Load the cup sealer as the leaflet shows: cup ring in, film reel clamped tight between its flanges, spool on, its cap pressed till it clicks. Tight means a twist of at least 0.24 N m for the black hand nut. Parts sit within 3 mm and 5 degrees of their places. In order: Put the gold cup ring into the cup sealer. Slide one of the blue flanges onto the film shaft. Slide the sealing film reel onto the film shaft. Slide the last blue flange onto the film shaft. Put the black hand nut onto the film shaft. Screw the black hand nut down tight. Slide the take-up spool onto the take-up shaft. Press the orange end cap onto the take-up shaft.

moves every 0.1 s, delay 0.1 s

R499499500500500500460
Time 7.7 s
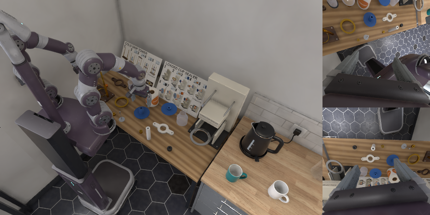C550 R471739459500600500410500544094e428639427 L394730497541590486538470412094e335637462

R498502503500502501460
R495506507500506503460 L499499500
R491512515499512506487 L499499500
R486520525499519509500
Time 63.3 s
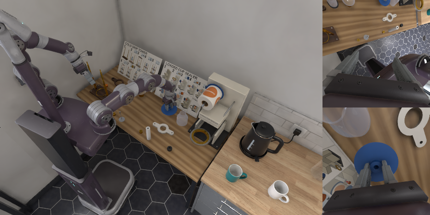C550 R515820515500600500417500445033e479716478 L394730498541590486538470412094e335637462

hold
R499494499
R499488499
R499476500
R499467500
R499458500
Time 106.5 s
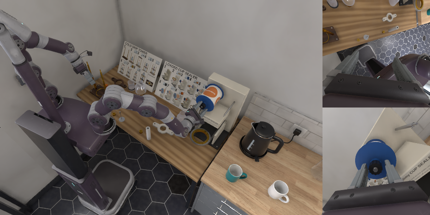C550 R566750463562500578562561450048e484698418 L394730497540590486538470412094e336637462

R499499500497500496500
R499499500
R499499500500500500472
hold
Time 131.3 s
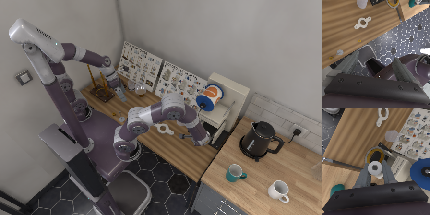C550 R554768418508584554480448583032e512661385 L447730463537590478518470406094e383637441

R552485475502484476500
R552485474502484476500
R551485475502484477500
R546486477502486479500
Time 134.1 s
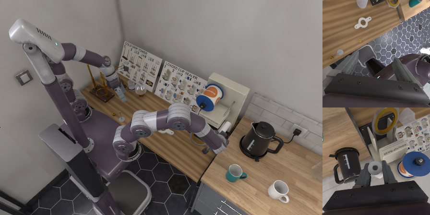C550 R582757416529569566424474560032e517667379 L447730463537590478518470406094e383637441

R487499516
R492498508
hold
hold
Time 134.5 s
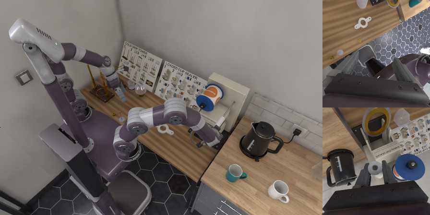C550 R576757423529569566424474560032e514665383 L447730463537590478518470406094e383637441

R499499500
R499499500500500499500
hold
hold
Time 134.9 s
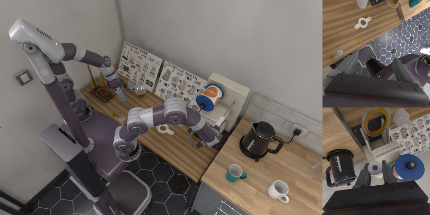C550 R576757423529569566424475560032e514665383 L447730463537590478518470406094e383637441

hold
R500498503
R501498505
R502498506500501500500
R503498506
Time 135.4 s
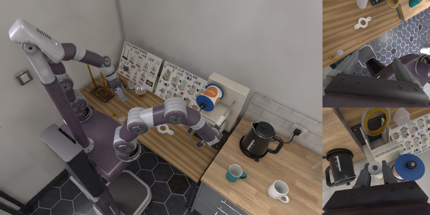C550 R577757424529569566424474560032e514665384 L447730463537590478518470406094e383637441

R504498507
R505499509
R506499509
R506498508
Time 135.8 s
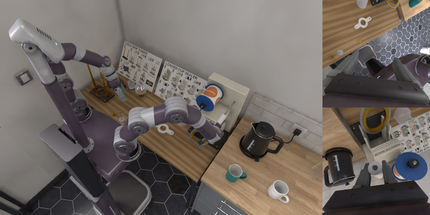C550 R579757428529569566425474560032e515666386 L447730463537590478518470406094e383637441

R504498506
R504497506
hold
hold
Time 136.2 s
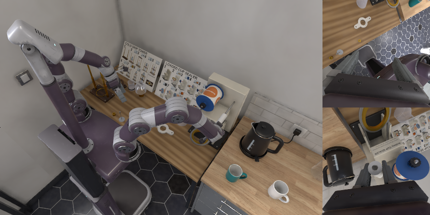C550 R580756429529569566425474560032e516667387 L447730462537590478518470406094e383637441

R503500507
hold
R503499506
R500499502
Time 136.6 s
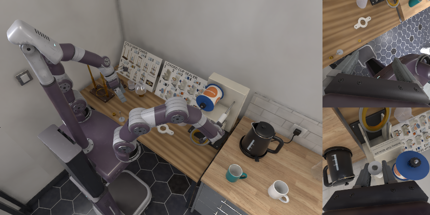C550 R580756429529569566425474560032e516667387 L447730462537590478518470406094e383637441

R496499499
R495499498
R497497499
R499497501
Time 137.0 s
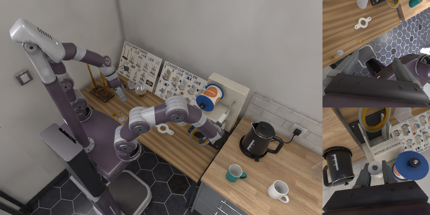C550 R580756429529569566425474560032e515666386 L447731464537590478518470406094e383637441

R501498503
R503498505
R503498506
R501499504
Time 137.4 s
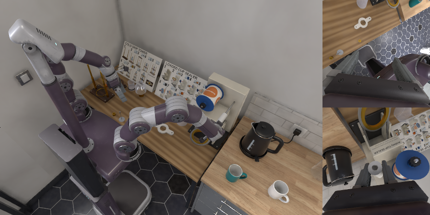C550 R581756430529569566424474560032e516667387 L447730463537590478518470406094e383637441

hold
hold
hold
hold
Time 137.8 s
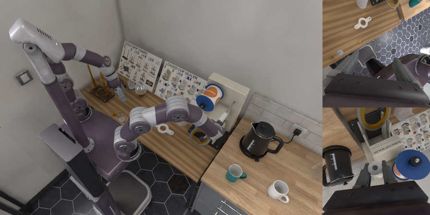C550 R581756431530569566425474560032e516667387 L447730463537590478518470406094e383637441

R502499504
R506499509
R513499518
R519498525
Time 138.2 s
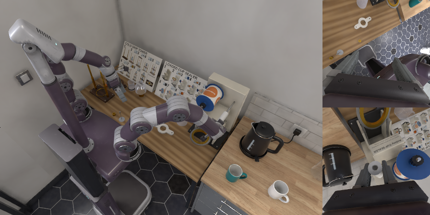C550 R583756433529569566425474560032e517668388 L447730463537590478518470406094e383637441

R523499530
R525498532
R523498530
R520498526
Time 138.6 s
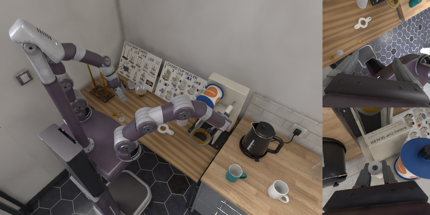C550 R594756446529569566424474560032e522674395 L447730463537590478518470406094e383637441

R515498520
R511497514
R507497508
R504497504
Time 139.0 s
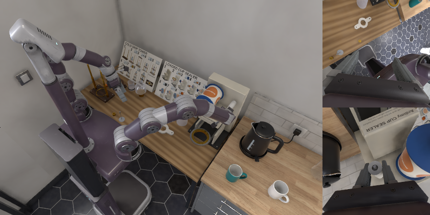C550 R600756454529569566424474560032e526680400 L447730463537590478518470406094e383637441

hold
R500497500
hold
hold
R500497499500500500520
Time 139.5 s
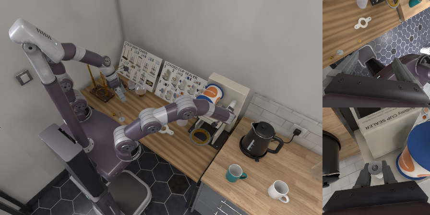C550 R600756455529569566424474560032e527681401 L447730463537590478518470406094e383637441

R500496499
R499495498
R497496496
R494490490
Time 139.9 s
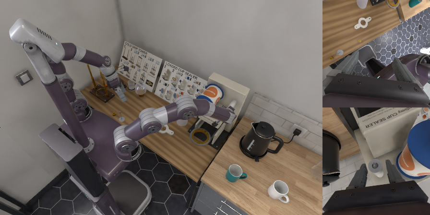C550 R601755455529569566425474560052e526680400 L447730463537590478518470406094e383637441

R491482484
R489478481
R490479481
R493486488
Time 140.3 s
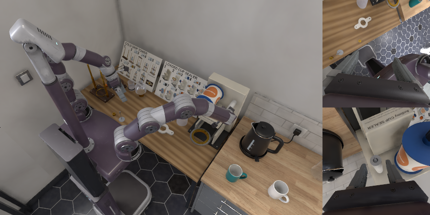C550 R598750449529569566425474560052e523674397 L447730463537590478518470406094e383637441

hold
hold
hold
R494498496 L496502504501499501460
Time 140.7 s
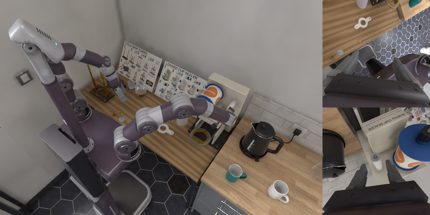C550 R597746446529569566425474560052e522671395 L447730463537590478518470406094e383637441

R487497490500499501500 L491506510501499502460
R479495480501499502500 L485511518502498503460
R472494472501498503500 L481517527503497505500
R465492464501498503500 L476522535504496507500
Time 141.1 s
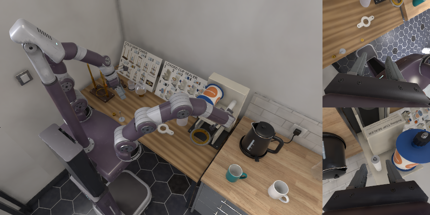C550 R593746442528569567424473560052e519668393 L445733468535592480521471406052e384637442

R461492460501497504500 L473525540504495508500
R459492459502497504500 L471526542504495508500
R459493460502497504500 L471527542504495508500
R462493462501497504500 L471527543505495509500
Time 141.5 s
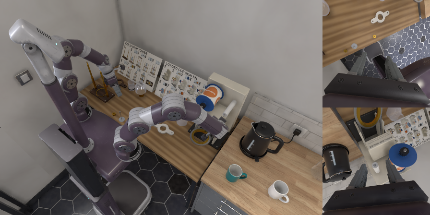C550 R578743425523569569424468557052e511660384 L434743483526595485529478407052e392638453

R468494467501497504500 L470527542505496509500
R477496477 L471526542505496508500
R485497486500499502500 L471526543505495508500
R492498493 L471526543506495509500
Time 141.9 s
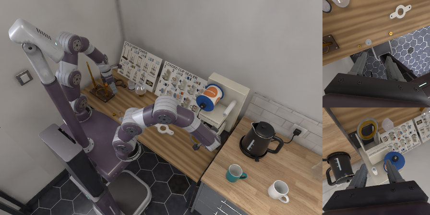C550 R565741412518568571424464554052e504655377 L422755501516598491537486408052e396642468

L472526542505495509500
L475523537505496508500
L478519532504497507500
L484513522503498505500
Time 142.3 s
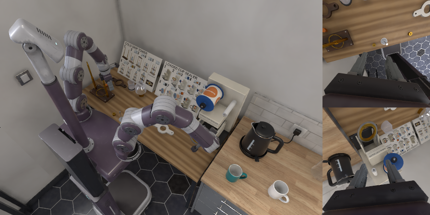C550 R563741410517568571424464554052e503654376 L410767520504600498544496410052e397651485

L489508514503498503500
L494503506
hold
hold
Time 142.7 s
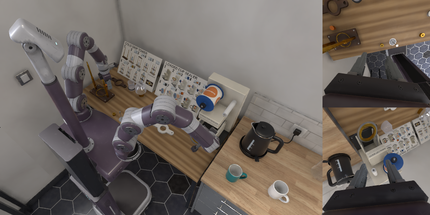C550 R563741410517569571424463554052e503654376 L407770525501600500546500411052e397653488

hold
L499500500
hold
hold
L498499499
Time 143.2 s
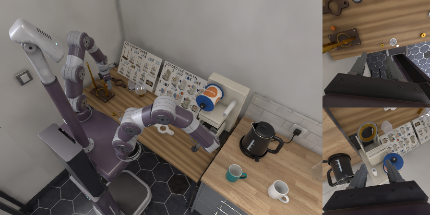C550 R563741410517569571424463554052e503654376 L407770525500600501546501411052e397653488

R498499498
hold
R499499499
hold
B503502500
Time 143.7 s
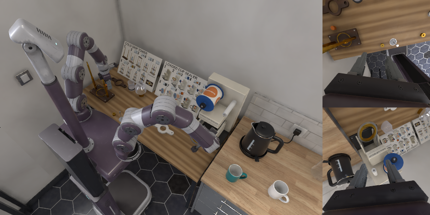C550 R563741410517569571424463554052e503654376 L406770525500600501546501411052e397653488

B513507499
B527513499
B540519499
B548523499
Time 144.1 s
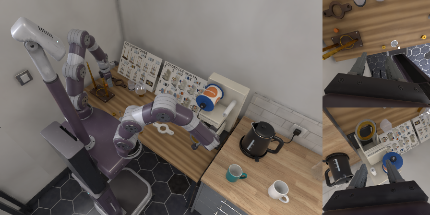C550 R564740415517568571424463553052e505654381 L408769531501600502546501411052e399653494

B550525499
B548524499
B542521498
B531515499
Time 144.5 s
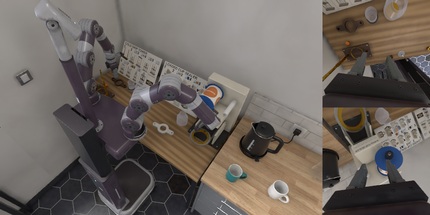C550 R571741443517569570424464554052e510654408 L415770559500600500546500411052e405653521

B516508500
hold
hold
hold
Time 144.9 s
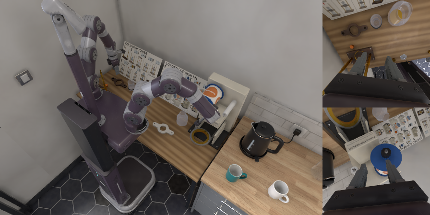C550 R571741446518569571424464554052e511654412 L415770563500600501546501411052e406653525

hold
hold
hold
hold
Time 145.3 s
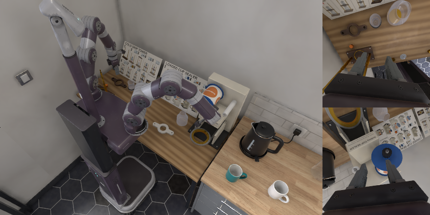C550 R571741446517569571424463554052e512654412 L416770562500600501546501411052e406653526

hold
L498499499
R499499499 L497502503500499500500
L494506510500497500500
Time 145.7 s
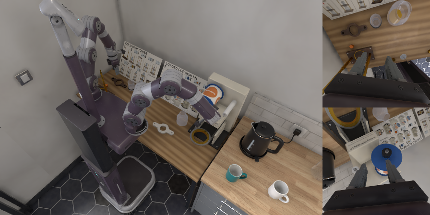C550 R571741446517568571424463554052e511654412 L415770563500600501546501411052e406653526

L488513519500494500500
L482520525500493500500
L475526529500492500500
L470530532500490500500
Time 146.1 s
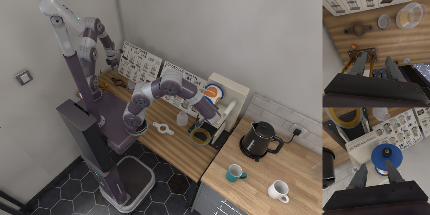C550 R571741446517569571424463554052e512654412 L410777571500600500553500415052e404659533

L467532530501490500500
L465534527501490500500
L463535524501490500500
L463535520501491501500
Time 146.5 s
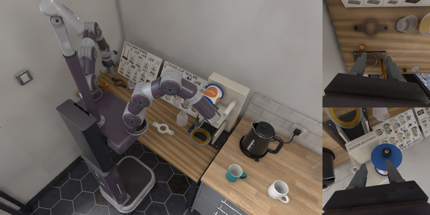C550 R571741446517569571424463554052e512654412 L396791584501600500565499424052e397672546

L466533515501492501500
L471528511501493500500
L478519507501495500500
L486511503501497501500
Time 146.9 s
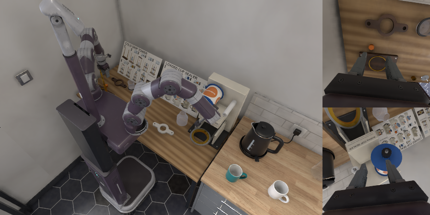C550 R571741446517569571424464554052e512654412 L383805590501600499573499432052e388686553

L494505500501498501500
hold
hold
hold
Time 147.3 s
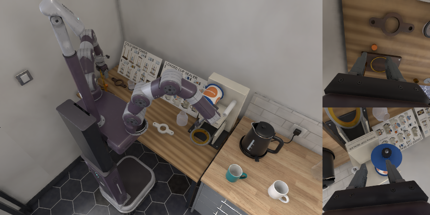C550 R571741446517569571424463554052e512654412 L381807590500600500575500434052e386689554

hold
hold
hold
L499498499
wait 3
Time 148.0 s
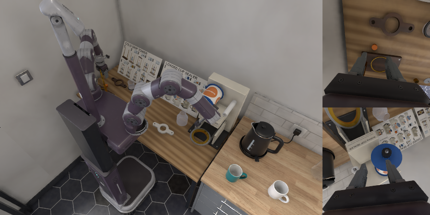C550 R571741446517569571424464554052e512654412 L381806590500600500575500434052e386689554

L498508499
L497519500
L496533500
L495542501
L495540500
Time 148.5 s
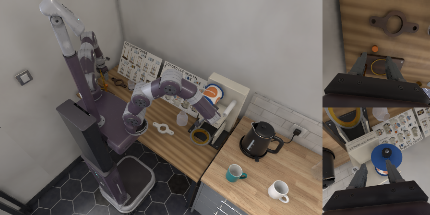C550 R571741446517569571424463554052e512654412 L380814591500600500575500434052e385696556

L497532499
L499526499
L500522499
L500516499
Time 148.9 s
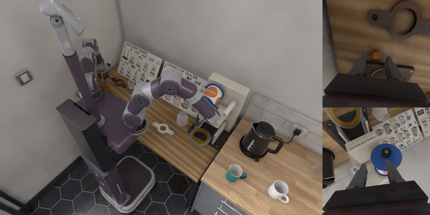C550 R571741446517569571424464554052e512654412 L379829591500600500575500434052e384710558

L500510499
hold
L500501499
hold
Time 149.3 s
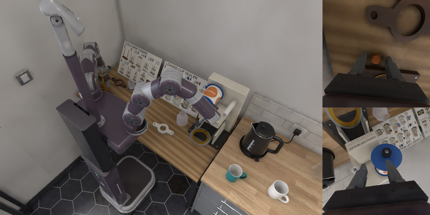C550 R571741446517569571424464554052e512654412 L379835591500600500575500434052e384715559

L499499499500500500460
hold
hold
hold
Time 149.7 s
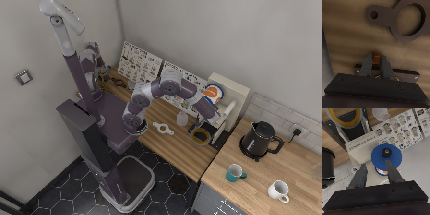C550 R571741446517569571424464554052e512654412 L379835591500600500575500434025e384715559

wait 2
L500494499
L500488499
L500477499
L500467499
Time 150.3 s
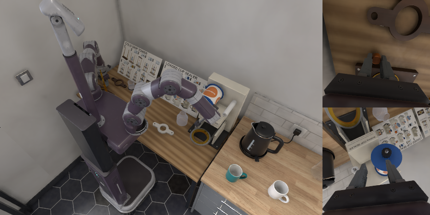C550 R571741446517569571424464554052e512654412 L379831591500600501575500434025e384713559

L500459499
L502456498500501500500
L509459496502504500500
L518466492505508501500
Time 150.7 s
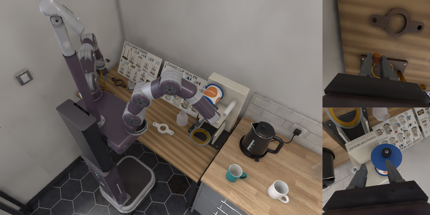C550 R571741446517569571424464554052e512654412 L379815590500600502574501433025e384698556

L531475489509513501500
L543482488513518501500
L549486489516521502500
L553485489517524501500
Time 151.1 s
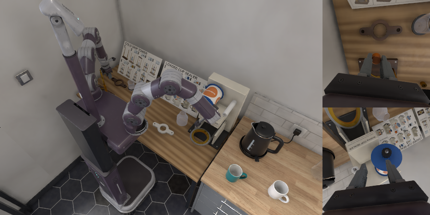C550 R571741446518569571424464554052e512654412 L394805586500598517558514420025e393684551

L556483490518524501500
L558481490519524500500
L556479490519524499500
L555477490519524498500
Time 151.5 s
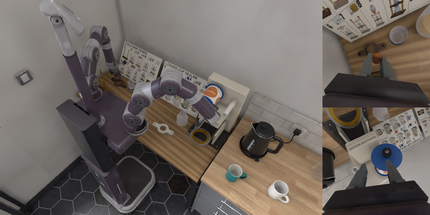C550 R571741446517569571424464554052e511654412 L421797582511589544524541412025e411677543

L553474489520524499500
L551471488521523500500
L549469487522522501500
L549467486523521501500
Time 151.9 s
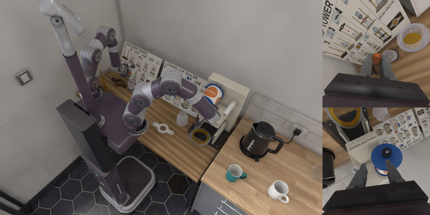C550 R571741446517569571424464554052e511654412 L443785577528573562495566425025e423674534

L548464486523520502500
L547463487523518502500
L547463487524516503500
L546462486524515503500
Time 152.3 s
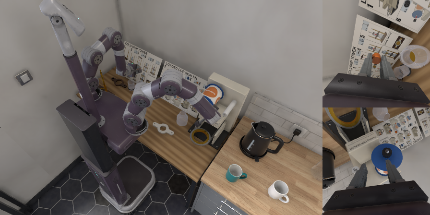C550 R571741446517569571424463554052e511654412 L461772572542554572478584450025e431672526

L545462485523513503500
L545462483523511503500
L544462481523510503500
L543463480523509503500
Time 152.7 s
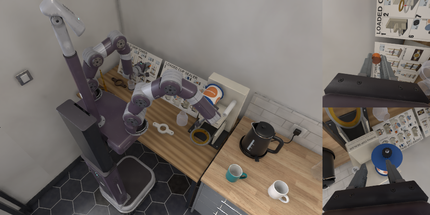C550 R572741446517569571424463554052e511654412 L483754564555529578466593490025e441670511

L543464479522507503500
L542466478521506502500
L539470479518504502500
L533475481515503501500
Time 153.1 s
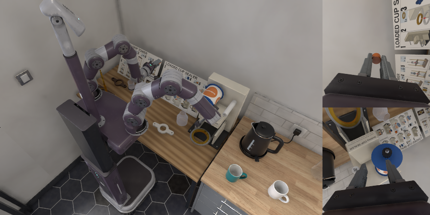C550 R572741446517569571424463554052e511654413 L499742556561509579463591518025e446670503

L524483486510502501500
L514489492506502501500
L505494497
hold
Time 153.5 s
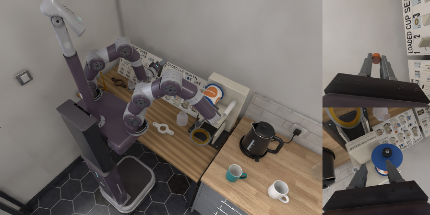C550 R572741446517569571424463554052e511654413 L509735551563500578462587531025e450671498

hold
hold
hold
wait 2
L498500500
